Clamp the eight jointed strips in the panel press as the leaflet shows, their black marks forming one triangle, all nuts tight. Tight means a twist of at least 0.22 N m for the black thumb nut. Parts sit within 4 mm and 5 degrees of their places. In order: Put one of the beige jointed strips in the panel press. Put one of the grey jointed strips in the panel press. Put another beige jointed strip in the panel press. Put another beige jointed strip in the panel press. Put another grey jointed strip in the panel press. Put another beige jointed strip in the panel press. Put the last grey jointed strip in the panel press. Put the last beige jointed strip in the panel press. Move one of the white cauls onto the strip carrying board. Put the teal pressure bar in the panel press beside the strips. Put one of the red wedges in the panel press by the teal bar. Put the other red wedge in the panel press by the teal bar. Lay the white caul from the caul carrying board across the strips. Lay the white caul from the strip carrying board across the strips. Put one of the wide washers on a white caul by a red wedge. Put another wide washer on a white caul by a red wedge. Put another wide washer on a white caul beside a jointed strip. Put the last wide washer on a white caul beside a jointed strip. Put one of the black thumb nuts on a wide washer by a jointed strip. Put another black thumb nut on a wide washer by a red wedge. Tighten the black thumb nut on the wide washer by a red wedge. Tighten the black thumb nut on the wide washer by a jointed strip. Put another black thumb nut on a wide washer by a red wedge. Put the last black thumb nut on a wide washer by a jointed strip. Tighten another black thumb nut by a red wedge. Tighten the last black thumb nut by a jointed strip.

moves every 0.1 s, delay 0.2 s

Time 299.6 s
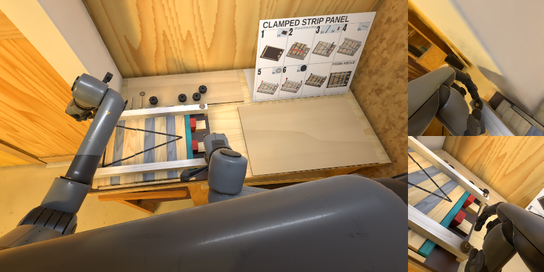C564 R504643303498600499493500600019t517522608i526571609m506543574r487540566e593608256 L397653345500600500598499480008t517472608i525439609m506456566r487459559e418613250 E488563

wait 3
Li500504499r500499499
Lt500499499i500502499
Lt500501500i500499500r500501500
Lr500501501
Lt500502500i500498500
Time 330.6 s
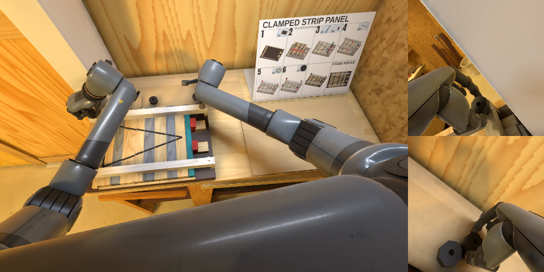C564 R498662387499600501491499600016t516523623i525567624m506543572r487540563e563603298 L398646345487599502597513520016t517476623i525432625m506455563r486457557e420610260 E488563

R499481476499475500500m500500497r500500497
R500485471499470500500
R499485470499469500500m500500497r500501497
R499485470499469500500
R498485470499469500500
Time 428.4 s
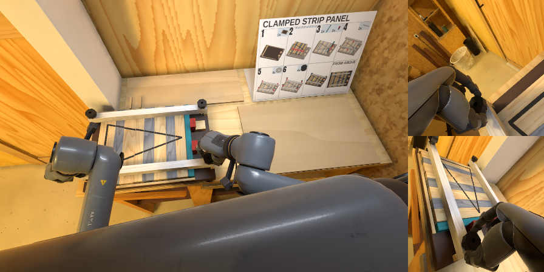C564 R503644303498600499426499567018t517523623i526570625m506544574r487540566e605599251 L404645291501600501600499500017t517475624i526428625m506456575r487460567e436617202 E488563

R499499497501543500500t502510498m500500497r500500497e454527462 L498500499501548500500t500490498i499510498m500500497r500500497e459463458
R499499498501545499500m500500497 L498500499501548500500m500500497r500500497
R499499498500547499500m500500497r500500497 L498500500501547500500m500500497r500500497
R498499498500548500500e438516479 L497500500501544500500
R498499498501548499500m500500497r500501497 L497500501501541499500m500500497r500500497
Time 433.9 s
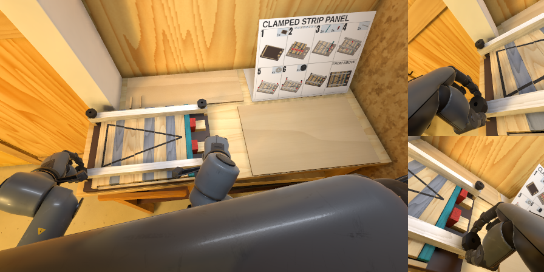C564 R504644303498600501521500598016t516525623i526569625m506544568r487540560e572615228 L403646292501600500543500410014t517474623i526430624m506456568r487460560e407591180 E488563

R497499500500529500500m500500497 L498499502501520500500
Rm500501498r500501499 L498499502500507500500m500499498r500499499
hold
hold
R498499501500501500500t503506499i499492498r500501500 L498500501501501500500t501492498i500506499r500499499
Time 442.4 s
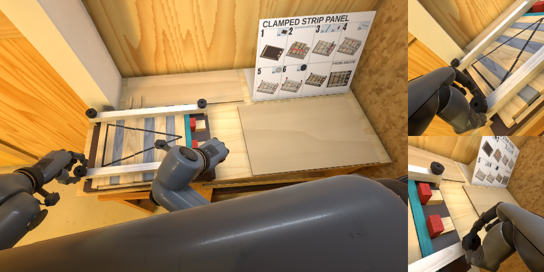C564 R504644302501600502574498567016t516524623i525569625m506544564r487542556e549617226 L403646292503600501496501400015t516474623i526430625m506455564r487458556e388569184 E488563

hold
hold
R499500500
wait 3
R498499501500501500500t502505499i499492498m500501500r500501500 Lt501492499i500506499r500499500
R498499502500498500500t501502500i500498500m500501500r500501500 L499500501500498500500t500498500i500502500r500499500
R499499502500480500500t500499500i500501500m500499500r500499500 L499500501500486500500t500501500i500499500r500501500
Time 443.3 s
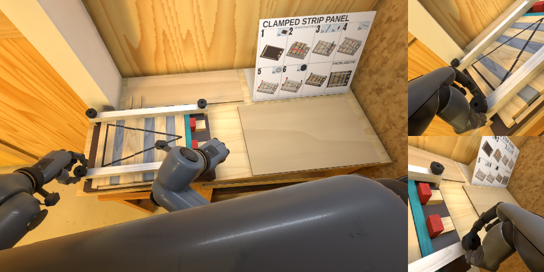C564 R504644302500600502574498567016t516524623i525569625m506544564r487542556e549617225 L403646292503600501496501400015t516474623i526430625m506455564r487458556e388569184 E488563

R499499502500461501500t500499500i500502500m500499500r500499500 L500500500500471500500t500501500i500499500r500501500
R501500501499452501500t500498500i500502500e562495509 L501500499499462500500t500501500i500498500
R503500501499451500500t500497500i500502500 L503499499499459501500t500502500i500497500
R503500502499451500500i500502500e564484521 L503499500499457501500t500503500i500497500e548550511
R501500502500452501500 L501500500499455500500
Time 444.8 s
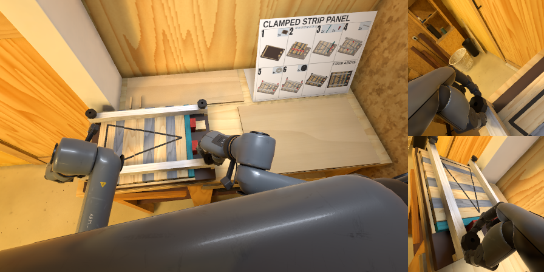C564 R504645303498600499426499567017t517523624i526569625m506544574r487540566e604599250 L404646291500600501600500497016t517474624i526429625m506456574r487460565e433616199 E488563

R500499498501546499500t502505499i499493498m500500497r500500497e447526465 L498500499501547500500m500500497e457457464
R499499498501548499500t502506499i499492498m500500497r500500497 L498500500501547500500m500500497r500500497
R498499498501549499500t502507499i499491498m500500497 L498500500501545500500
R498499498501550499500t502508498i499491498m500500497r500501497e435513484 L498500501501542499500m500500497r500499497
R497499499501550499500m500500497 L498500501501539499500
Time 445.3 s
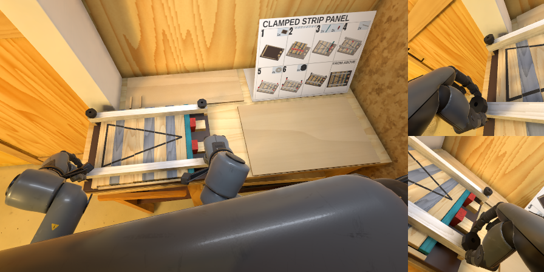C564 R504644303498600501502499600016t516524623i526569625m506544568r487540560e579613230 L403646292501600501557500418015t517474624i526430625m506456569r487460561e411596181 E488563

R497499500500546500500t502507499i499492498 L498500501501534499500t501493498i500507498
R498499500500529500500t501502500i500497500m500500501r500499501 L498500501501522500500t500498500i500502500m500500501r500500501
R499499500500508499500t501499500i500501500r500499502 L498500501501506500500t500501500i500499500m500500502r500501502
R500499501500482500500t501498500i500501500 L500500500500486500500i500498500e517521492
R501499502500461500500t501498500i500502499e551500507 L501500499500470500500t499501500i500498500
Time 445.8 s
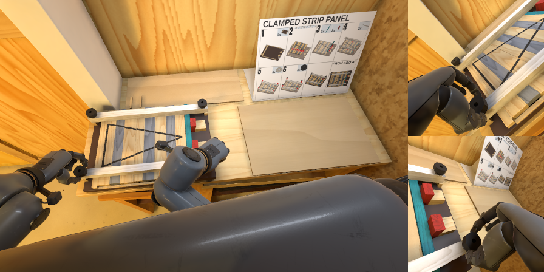C564 R504644302500600502573499568016t515524623i526569625m506544565r487541558e550617224 L403646292502600501497501400015t517475624i526430625m506456566r487459558e389570183 E488563

R502500501500453500500t500497500i500503500 L502499499500462500500t500502500i500497500
R503500501500452501500t500497500 L503499500499458500500t500504500i500496500
R501500502499452501500e564485520 L502499500499455500500i500497500e549551513
R500500503499452500500m500500502r500500502 L501500500499453501500
R500500503500453501500t501499500m500500505r500500504 L501500501499452501500t501502500i500501500m500500503r500500503
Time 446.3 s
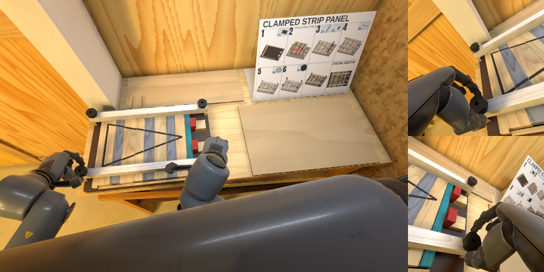C564 R504644303499600502518499598021t515521623i526573625m506544567r487540560e573615228 L403646292502600501547500412020t516478624i526426625m506456568r487460560e408592180 E488563

R500500502500456501500t501503501i499497500m500500508r500500507 L502500501499451500500t501496500i500504500m500500507r500500507e540540541
R500499502500460501500t501505501i499495500 L503500500499452500500t501495500i500506500
R500499502499466501500t501505500i500495500 L502500500498456500500i499506500
R500500501499479501500t501502499i500497499 L501500501498471500500t500499499i500503499
R500500500500494501500t501504499i500494499m500500499r500500499 L501500500499492500500t500496499i499506499m500500499r500500499
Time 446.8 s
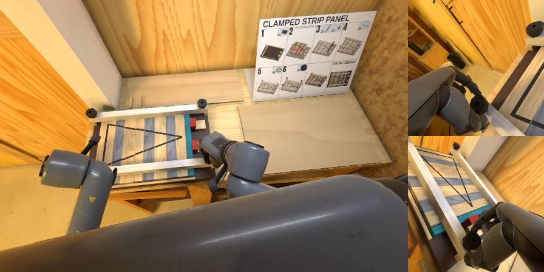C564 R504644303499600500444499583021t516521624i526572625m506544573r487540565e601603246 L404646291501600502596500473021t517478624i526426625m506456572r487460564e432614197 E488563

R500499498500513500500t500507498i499492497m500500497r500500497e491509487 L499500498500518500500t500492498i499509497m500500497r500500497e484491481
R500499497500529500500t500508498i499492498 L498499498501539500500i499510497
R500499497500538500500t501510498i499491498m500500497r500500497 L498499498501547500500t501491498i499511497m500500497r500500497
R500499497500543500500i499490498m500500497r500500497 L499499498501549501500i499510498m500500497r500500497e458463456
R499499498501546499500m500500497r500500497 L498500500501549501500m500500497r500500497
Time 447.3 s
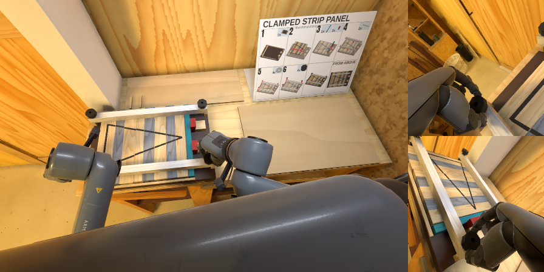C564 R504645303498600499435499576016t516524623i526569625m506544573r487540565e600603245 L404646291501600500599499487015t517474623i526430625m506456573r487460565e431614196 E488563

R498499498501548499500m500500497r500500497e441521473 L498500500501548500500m500500497r500500497
R498499498501548499500m500500497r500500497 L498499500501546499500t500491498m500500497r500500497
R498499499500548499500 L498500501501543499500
R497499499500548499500t504509499m500500497r500501497 L498500502502540499500m500500497r500499498e449443504
R497499499501545500500t503507499i499493498m500500498r500501499 L498499502502535499500t501494499i500507499m500500498
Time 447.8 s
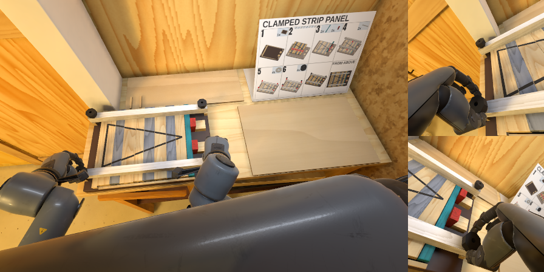C564 R504645303498600501513499599015t515525623i526569625m506544568r487540560e572615228 L403646292501600500551500414015t517474623i526430625m506456568r487460560e407591180 E488563

R498499500501529500500t501502500i500497500m500500501r500500501 L498499502501522500500t501498500i500502500m500500501r500500501
R498499501500508500500t500499500i500501500 L499499501500506500500t500501500i500499500
R500499502500482500500t500498500i500501500e523503506 L500499500500487500500i500498500
R501499502500461500500t500498500i500501500 L501500500500471500500t499501500i500498500
R503500501500453500500t500498500i500502500 L502499499500462500500t500502500i500497500
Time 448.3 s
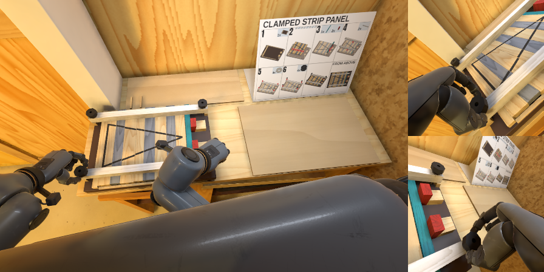C564 R504645302500600502573499568017t514524623i526570625m506544567r487541559e549616223 L403646292502600501497501400016t517475623i526429625m506456567r487460559e389570183 E488563

R503500501499452500500t500497500i500503500e563491514 L503499499500458500500
R501500502499452500500 L503499500499455501500
R500500503499452501500 L501500501499453501500e546547524
R500500502500453501500t501499500m500500503r500499503 L501500501499452500500
R500500502500456501500t503504500i500497500m500500508r500500507e552473538 L501500500499451500500t500498500i500503500m500500508r500500507
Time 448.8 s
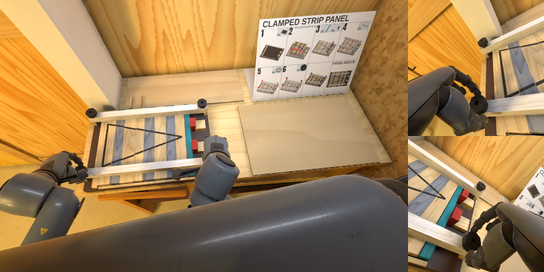C564 R504644303499600501509499600021t514521623i526573625m506544567r487541559e579614231 L403646291502600502554500416021t517478623i526425625m506456567r487460559e414598181 E488563

R500500502500460501500t502506500i499495500m500500507r500500507 L502500500499452500500t500497500i500505500
R500499502499466501500t501505500i499495500 L503500501498456500500t500497500i500505500m500500506r500500506e532525548
R500499501499479501500t501501500i500497499r500500501 L502500501498471500500t500501500i500501500
R499499500500494501500t501504499i500494498m500500498r500500498 L500500500499491500500t500497500i499505499m500500499r500500499
R499499498500513500500t501508498i499491497m500500497r500500497 L499500498500518500500t500493499i499509498m500500497r500500497
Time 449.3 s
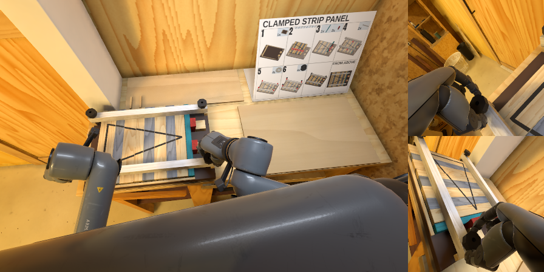C564 R504645303498600500430499571017t517524623i526571625m506544575r487540567e603600250 L404646291501600501600499497017t517476623i526428625m506456575r487460566e436616202 E488563

R500499497500529500500t500507499i499493499r500500497 L498500497500539501500t501491498i499510497
R500499497501538500500t501506499i500495499m500500497r500500497 L498500498501548501500t500494498i499509498m500500497r500500497e460470452
R500499497501542500500t502506499i499494499m500500497r500500497 L498500499501550500500t500493498i499509498m500500497r500500497
R499499498500546499500t503507499i500492498m500500497r500500497e447524466 L498500500501550500500m500500497
R498499498500548499500m500500497r500500497 L498500500501548500500t500492498i499509498m500500497r500500497
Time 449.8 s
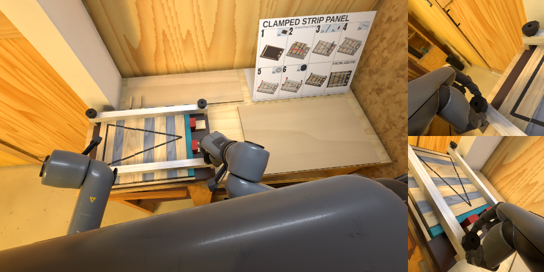C564 R504645303497600500453499588016t515525623i526570625m506544572r487540563e595606240 L404646291500600501592500461015t517474623i526429625m506456572r487460563e427610192 E488563

R498499498501549499500t503510498i499490498m500500497 L498500500501546499500m500500497
R498499498501549500500m500500497r500501497e436512484 L498500501501543499500m500500497r500499497e448446493
R497499499501549500500m500500497 L498500501501540499500
R497499500500545499500e443505501 L498499502501535499500t501492499m500500497r500499498
R498499500500528499500m500501498r500501499 L499499502501521500500
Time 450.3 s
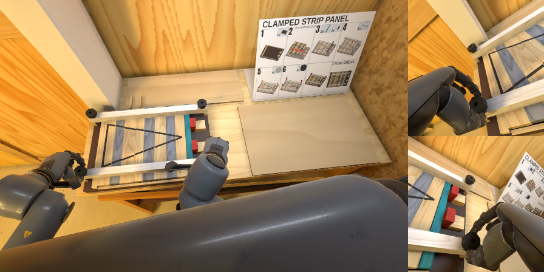C564 R504645303499600502539499592016t515525623i526569625m506544567r487541559e565616225 L403647292502600501529500404015t516474623i526430625m506456567r487460559e402586180 E488563

R498499501500510500500 L499499501501507500500
R499499501500502500500 Lm500499499r500499499
R499499501
L499500501
hold
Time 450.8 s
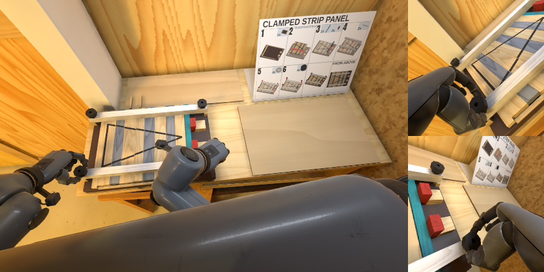C564 R504645302500600502574499567016t515525623i526569625m506545564r487542557e549617225 L403646292502600501496501400015t517474623i526430625m506456564r487458557e389571183 E488563

L499500502
Rt505510498i499490497m500500499r500501499
hold
hold
R499499501500501500500t502505499i499495499 L499500502500501500500t501495499i500504499
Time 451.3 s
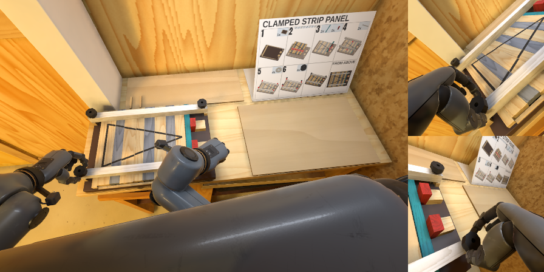C564 R504645302500600502574499567016t515525623i526569625m506545564r487542557e549617225 L403646292502600501496501400016t517475623i526431625m506455564r486458557e389571183 E488563

R499499502500498500500t499500500i500500501m500500501r500499501 L499500502500499500500t500499500i500501500
R499499502500480500500t499499500i500501500e528501504 L499501501500486500500t500501500i500499500
R500499502500460501500t500498500i500502500 L500501500500472500500t499501500i500498500
R502500502500452501500 L502499499500464500500t500502500i500497500
R503500501500451501500t500497500i500502500e564490515 L504499499500461501500i500497500e549551499
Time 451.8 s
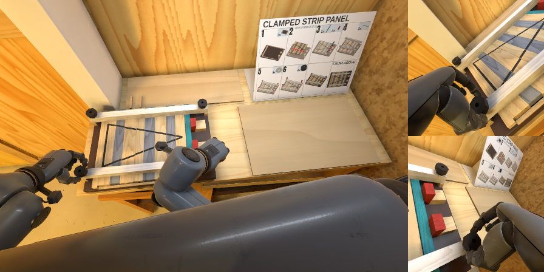C564 R504645302500600502565498576018t514524623i526570625m506545564r486542557e554617226 L403647292502600501504501400018t517477624i526430625m506455564r486458557e393575182 E488563

R502500502499451500500t500498500i500502500 L503500500499457501500t501501500e548549511
R501500503499451500500t500498500m500500501r500500501 L501500500499454500500i500499500
R500500503500453501500t501498500m500499505r500499505 L501500501499453500500t500502500m500501503r500501502
R500500502500455501500t502503500i500496500m500499511r500498510e552471538 L502500500499453500500t500497500i500502500m500501511r500502510e540539539
R500499501499460501500t502505500i500494500 L503500500499453500500t500496500i500504500m500501511
